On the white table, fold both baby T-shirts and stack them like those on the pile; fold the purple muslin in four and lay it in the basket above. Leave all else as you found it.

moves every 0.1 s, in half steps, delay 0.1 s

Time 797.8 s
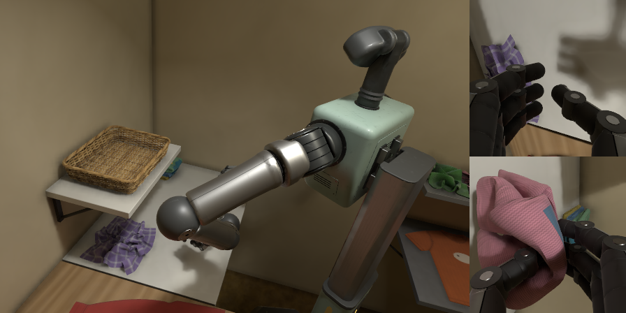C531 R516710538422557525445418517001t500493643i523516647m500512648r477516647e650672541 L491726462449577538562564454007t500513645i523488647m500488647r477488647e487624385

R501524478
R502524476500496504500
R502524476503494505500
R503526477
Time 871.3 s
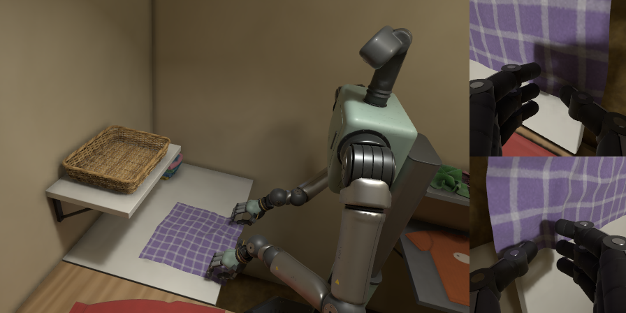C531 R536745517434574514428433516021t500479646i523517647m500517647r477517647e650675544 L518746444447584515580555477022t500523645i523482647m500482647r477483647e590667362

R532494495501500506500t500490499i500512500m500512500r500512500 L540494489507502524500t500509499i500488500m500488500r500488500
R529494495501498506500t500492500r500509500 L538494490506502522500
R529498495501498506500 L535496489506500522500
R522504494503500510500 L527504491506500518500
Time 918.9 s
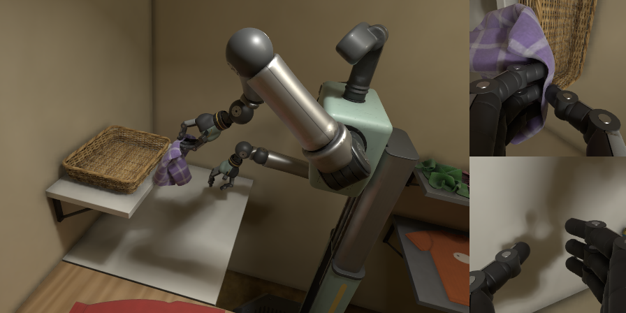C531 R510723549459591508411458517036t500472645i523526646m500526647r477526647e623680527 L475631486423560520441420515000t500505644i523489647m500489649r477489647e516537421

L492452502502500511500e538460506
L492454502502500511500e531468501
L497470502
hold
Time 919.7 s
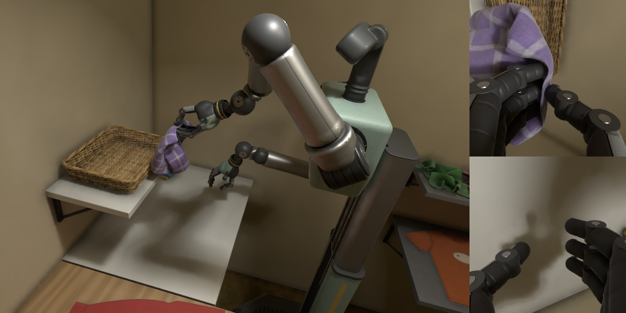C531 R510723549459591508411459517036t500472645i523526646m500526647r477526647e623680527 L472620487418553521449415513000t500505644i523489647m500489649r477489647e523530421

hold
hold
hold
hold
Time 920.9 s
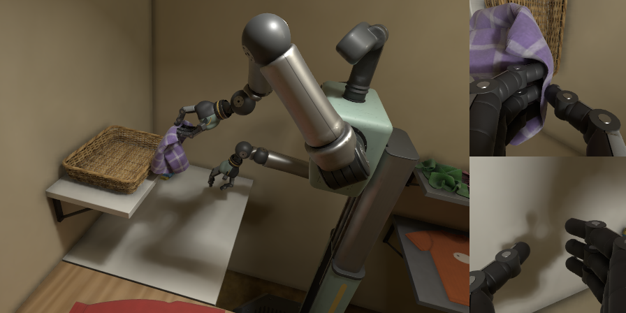C531 R510723549459591508411458517036t500472645i523526646m500526647r477526647e623680527 L472620487418553521449415513000t500505644i523489647m500489649r477489647e523530421

hold
hold
hold
hold
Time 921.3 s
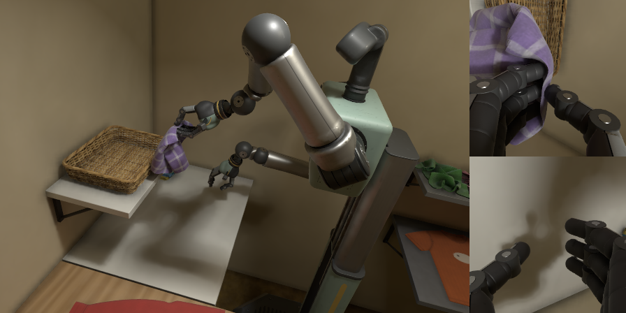C531 R510723549459591508411458517036t500472645i523526646m500526647r477526647e623680527 L472620487418553521449415513000t500505644i523489647m500489649r477489647e523530421

B504500500
B514499500
B526499500
B533499500
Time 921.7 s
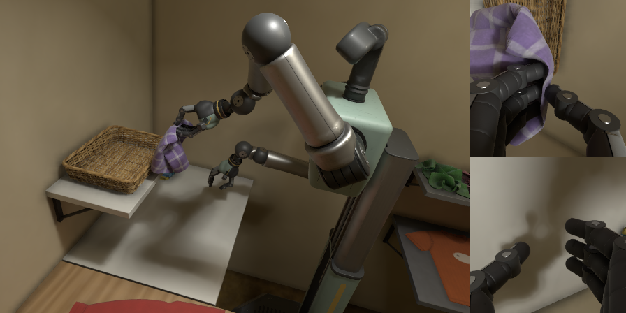C531 R509722549459591508411458517036t500472645i523526646m500526647r477526647e620680527 L471619487418553521449415513000t500505644i523489647m500489649r477489647e520530421

B530499500
B519499500
hold
hold
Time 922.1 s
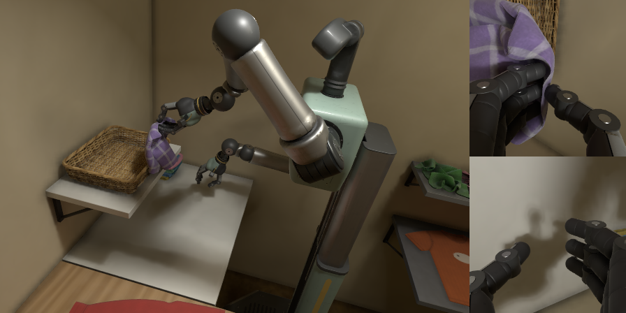C531 R494724553460591508410459517036t500472645i523526646m500526647r477526647e609680531 L455621491418554520448416513000t500505644i523489647m500489649r477489647e509530425

hold
hold
hold
L480508502
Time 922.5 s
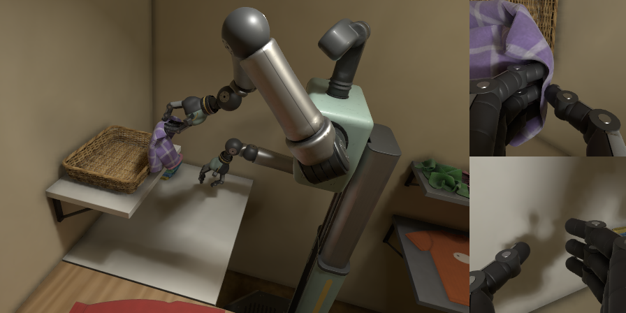C531 R499722552459591508411458517036t500472645i523526646m500526647r477526647e610680530 L461619490417552521449415513000t500505644i523489647m500489649r477489647e510530425

hold
hold
hold
hold
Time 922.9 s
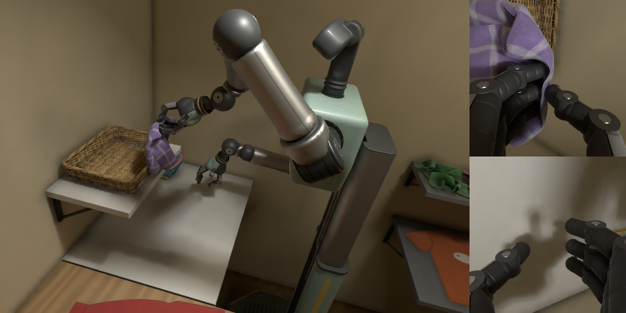C531 R496723553460591508411459517036t500472645i523526646m500526647r477526647e609680531 L457620491418553521448415513000t500505644i523489647m500489649r477489647e509530424

R502498499 L503498498
hold
hold
L492500502501500497500
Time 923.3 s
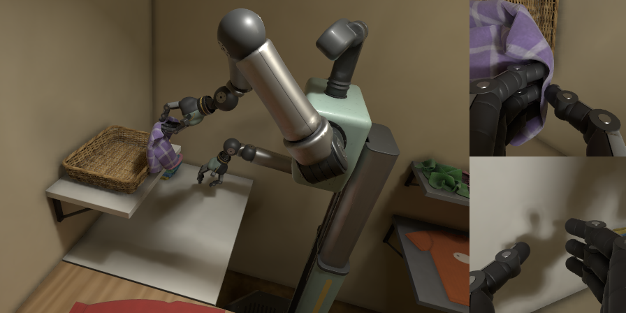C531 R497723552459591508411458517036t500472645i523526646m500526647r477526647e609680531 L459620490418553521449415513000t500505644i523489647m500489649r477489647e509530424

L485498506499500494500
L477498509498500492500
L475500510498500492500
L473500509498500492500
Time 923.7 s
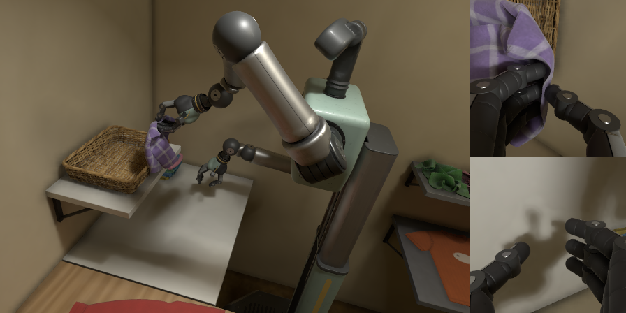C531 R497723552459591508411458517036t500472645i523526646m500526647r477526647e609680531 L455620492420556520446417514000t500505644i523489647m500489649r477489647e507532422

L474500511499500491500
L474500508499500491500
L478502506498502492500
L478502506499502494500
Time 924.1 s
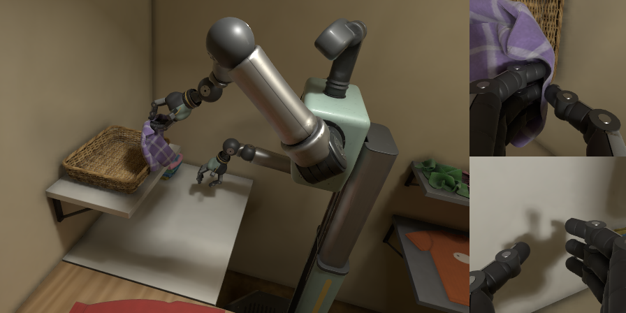C531 R497723552459591508411459517036t500472645i523526646m500526647r477526647e609680531 L448621494423561519440421515000t500505644i523489647m500489649r477489647e505534420

L478502506499500494500
L477504504499500494500
L477504504499500494500e495506503
L479502503499500494500e496506505
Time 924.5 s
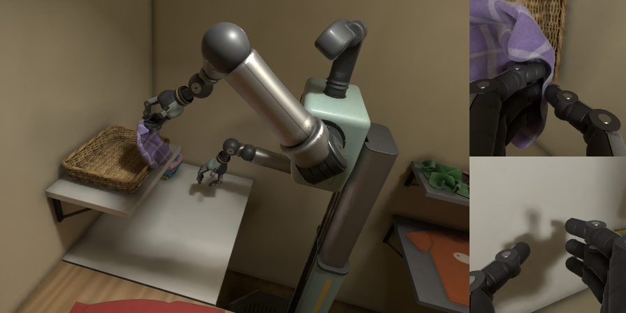C531 R497723552459591508411458517036t500472645i523526646m500526647r477526647e609680531 L443622496427565519437424516000t500505644i523489647m500489649r477489647e502537419

L480500505499500494500
L480502505499500494500
L478502506500500496500
L478506506499500494500
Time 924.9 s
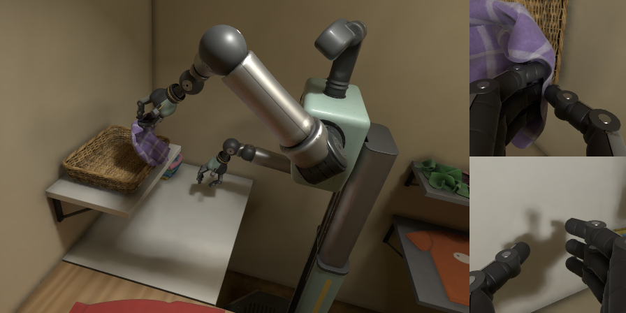C531 R497723552459591508411458517036t500472645i523526646m500526647r477526647e609680531 L438623497430569518433428517000t500505644i523489647m500489649r477489647e501538420

L480510505499500494500
L481514504499500494500
L481514504499500494500
L480512505499500494500
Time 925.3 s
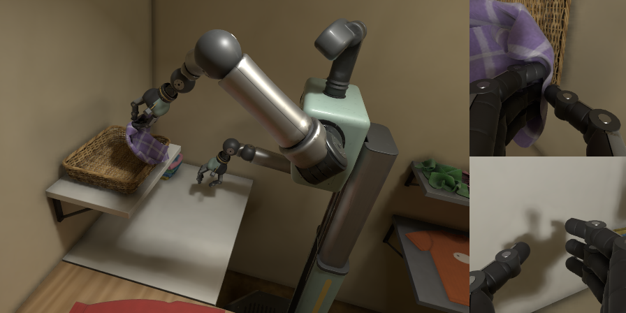C531 R497723552459591508411458517036t500472645i523526646m500526647r477526647e609680531 L433625498433572517430431518000t500505644i523489647m500489649r477489647e499541421

L480512505499500494500
L480514505499500494500
L480512505499500494500
L488510503
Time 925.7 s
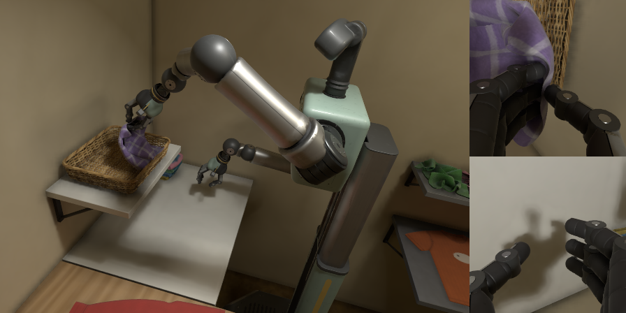C531 R497723552459591508411458517036t500472645i523526646m500526647r477526647e609680531 L428628500437576516426435519000t500505644i523489647m500489649r477489647e497544424

L496502500499500498500
hold
hold
hold
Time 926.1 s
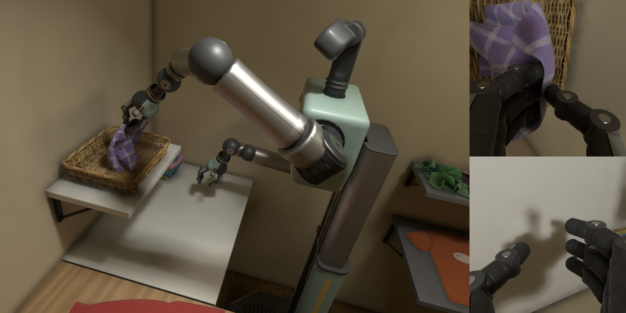C531 R497723552459591508411458517036t500472645i523526646m500526647r477526647e609680531 L426630500439578515425437519000t500505644i523489647m500489649r477489647e496546425

hold
hold
hold
hold
hold
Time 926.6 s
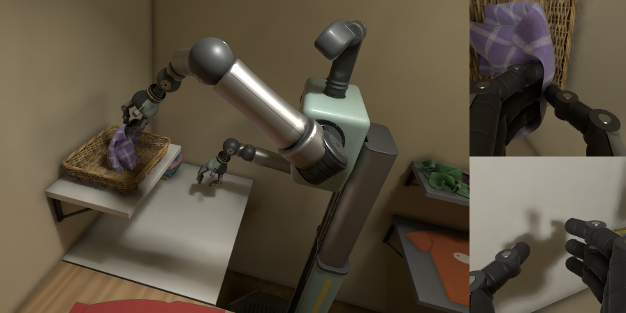C531 R497723552459591508411458517036t500472645i523526646m500526647r477526647e609680531 L426630500439577515425437519000t500505644i523489647m500489649r477489647e496546425

hold
L503504498
L503512498501500497500
L503516498500500496500
L502514499
L502514499498500497500
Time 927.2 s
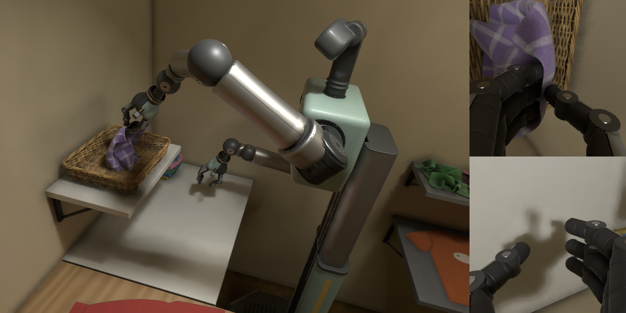C531 R497723552459591508411458517036t500472645i523526646m500526647r477526647e609680531 L426632500440579515424438519000t500505644i523489647m500489649r477489647e495547425

L503514498
L501514497501500497500
L499514498500500496500
L499512498e497506511
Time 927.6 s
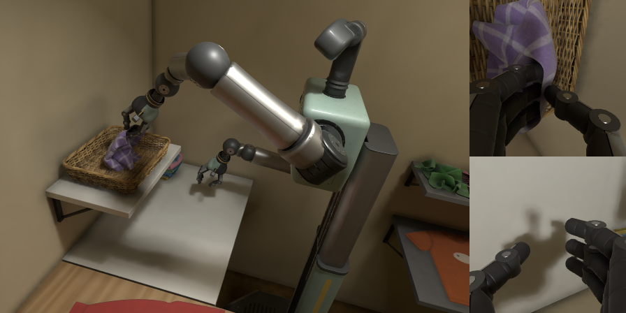C531 R497723552459591508411458517036t500472645i523526646m500526647r477526647e609680531 L426636500442580515422440519000t500505644i523489647m500489649r477489647e494549426

L500512500499500498500e499504510
L500510500500500496500
L500512500
L497512499499500498500
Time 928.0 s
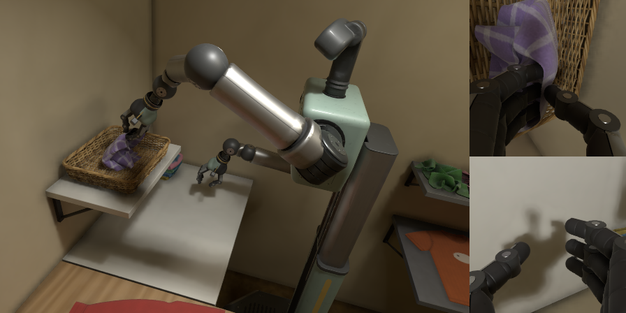C531 R497723552459591508411458517036t500472645i523526646m500526647r477526647e609680531 L425639500444582514421442520000t500505644i523489647m500489649r477489647e493550427

L497512499499500498500
hold
hold
hold
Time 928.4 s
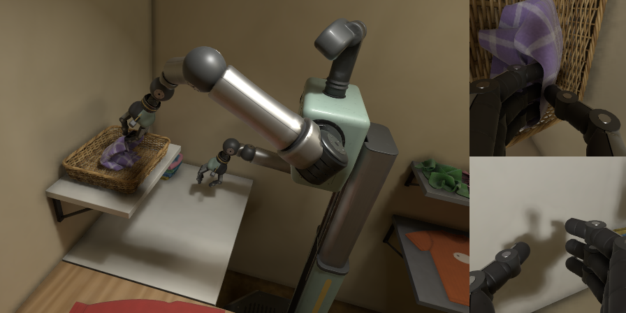C531 R497723552459591508411459517036t500472645i523526646m500526647r477526647e609680531 L424641500445583514420444520000t500505644i523489647m500489649r477489647e493552428

L503498498
hold
L503496498499500498500
L506482499
L511466498500500496500
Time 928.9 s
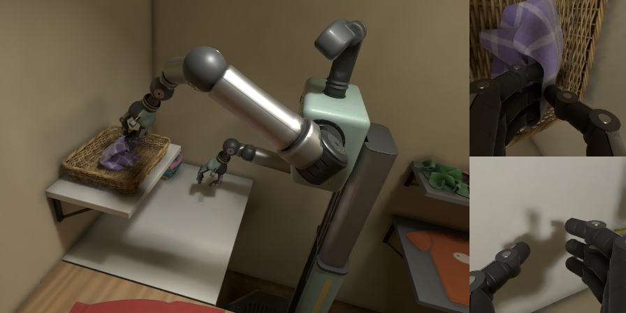C531 R497723552459591508411458517036t500472645i523526646m500526647r477526647e609680531 L425641500446583514419444520000t500505644i523489647m500489649r477489647e493552428

L512458497500500496500
L514456496500500496500
L512458497499500494500
L512458497
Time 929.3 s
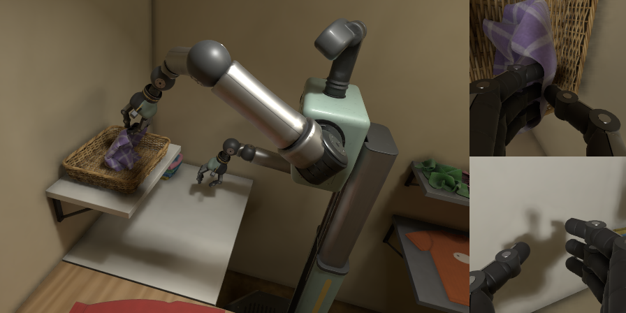C531 R497723552459591508411458517036t500472645i523526646m500526647r477526647e609680531 L427632500449585513418447521000t500505644i523489647m500489649r477489647e495548427

L512462497498500497500
L516468495498500497500
L518470494500500496500
L518470494500500496500
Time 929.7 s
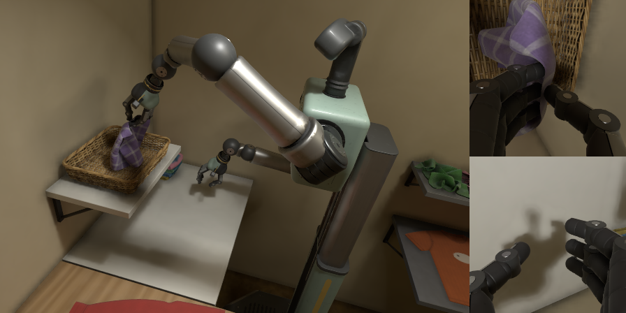C531 R497723552459591508411459517036t500472645i523526646m500526647r477526647e609680531 L429625500451587512416450521000t500505644i523489647m500489649r477489647e497544427

L518468494e514482501
L516468495499500498500
L518470494498500497500
L519470496500500496500
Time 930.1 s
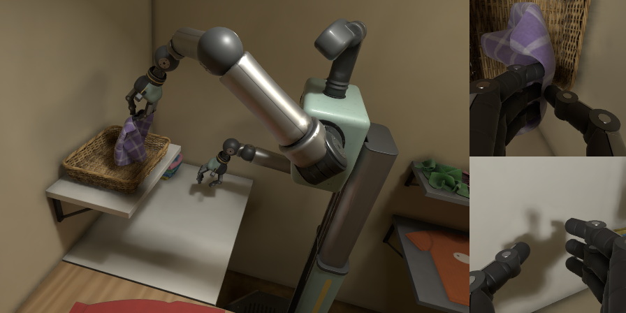C531 R497723552459591508411458517036t500472645i523526646m500526647r477526647e609680531 L432619499453588512415452522000t500505644i523489647m500489649r477489647e500540426

L522478494
L527484491499500498500
L531484489
L533484490
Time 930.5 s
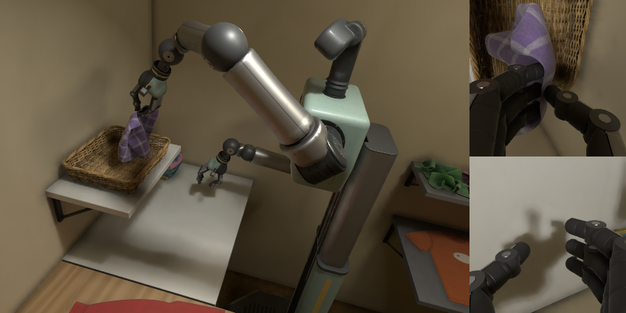C531 R497723552459591508411459517036t500472645i523526646m500526647r477526647e609680530 L437614498455589511414454522000t500505644i523489647m500488649r477489647e502537424

L533486490
L532486491499500498500
L532486491
L532488491
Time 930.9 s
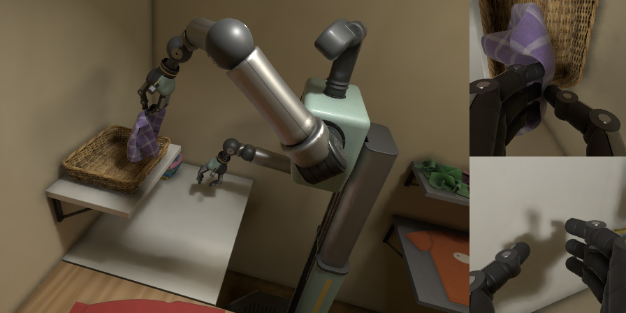C531 R497723552459591508411458517036t500472645i523526646m500526647r477526647e609680530 L444612496456589511414454522000t500505644i523489647m500488649r477489647e504535421

L533492490
L535498489
L537502488e508490486
L538502490
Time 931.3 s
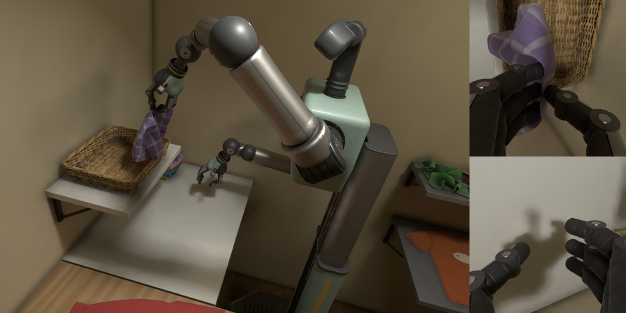C531 R497723552459591508411458517036t500472645i523526646m500526647r477526647e609680530 L451611494456589511414455522000t500505644i523489647m500488649r477489647e506533418

L538502490
L538502490
L536502491
L533504490
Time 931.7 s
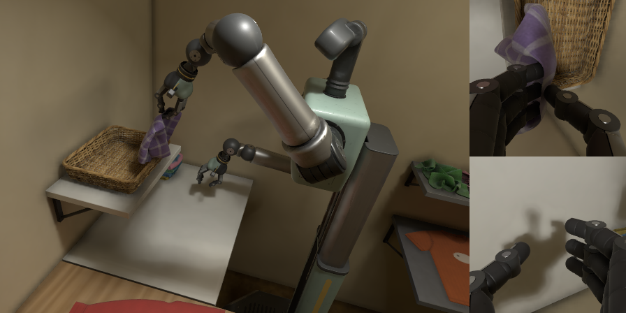C531 R497723552459591508411458517036t500472645i523526646m500526647r477526647e609680531 L458611492456589511414455522000t500505644i523489647m500488649r477489647e508531415

L526516492499500498500
L516526495
L512532497501500497500
L508534498501500497500
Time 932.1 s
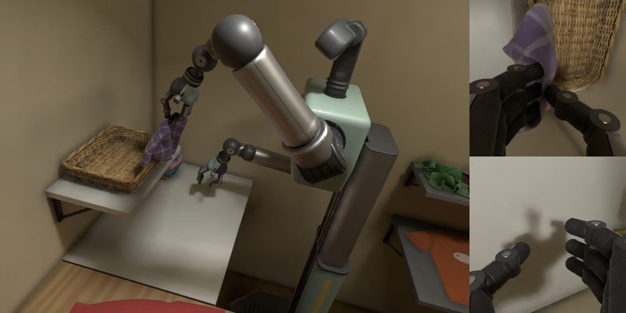C531 R497723552459591508411458517036t500472645i523526646m500526647r477526647e609680531 L463616491457589511413455522000t500505644i523489647m500488649r477489647e507532413

L502532499498500497500
L494528501
L489528502499500498500e488512511
L489524502
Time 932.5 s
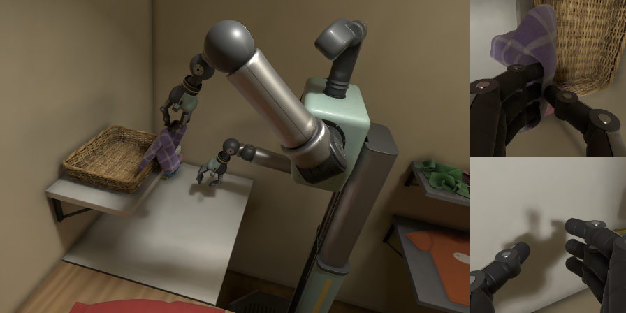C531 R497723552459591508411458517036t500472645i523526646m500526647r477526647e609680531 L462623491459590510412457522000t500505644i523489647m500488649r477489647e504535414

L496514500
L500504500
hold
hold
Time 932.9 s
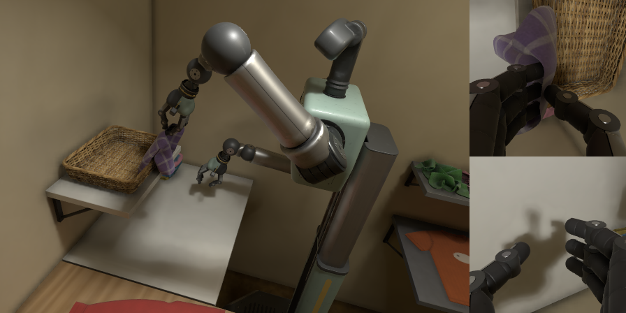C531 R497723552459591508411458517036t500472645i523526646m500526647r477526647e609680531 L461626492459591510412458522000t500505644i523489647m500488649r477489647e503536416

hold
hold
hold
hold
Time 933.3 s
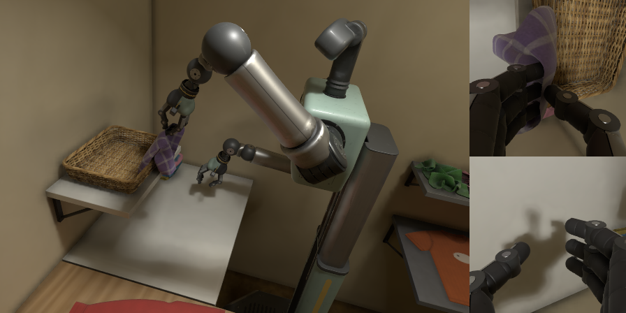C531 R497723552459591508411458517036t500472645i523526646m500526647r477526647e609680531 L461626492459591510412458522000t500505644i523489647m500488649r477489647e503536416

hold
hold
hold
hold
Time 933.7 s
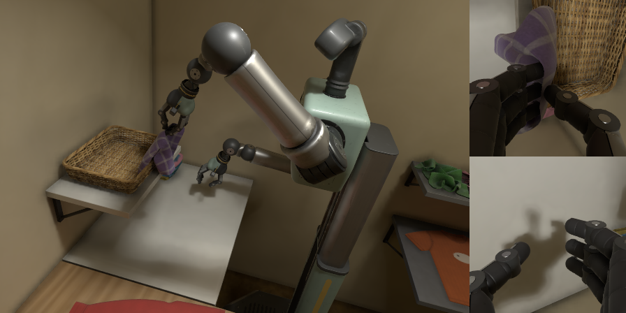C531 R497723552459591508411458517036t500472645i523526646m500526647r477526647e609680531 L461626492459591510412458522000t500505644i523489647m500488649r477489647e503536416

hold
hold
hold
hold
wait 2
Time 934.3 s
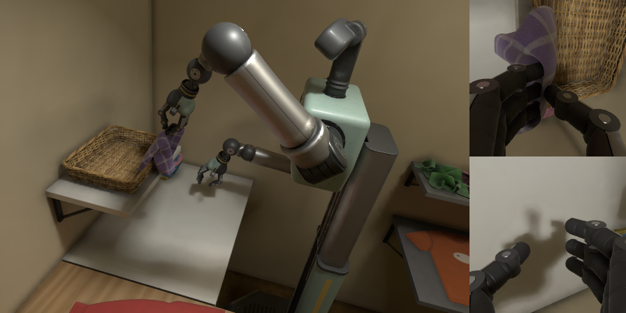C531 R497723552459591508411458517036t500472645i523526646m500526647r477526647e609680531 L461626492459591510412458522000t500505644i523489647m500488649r477489647e503536416

hold
hold
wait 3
L503484498501500502500
L503468498502500503500
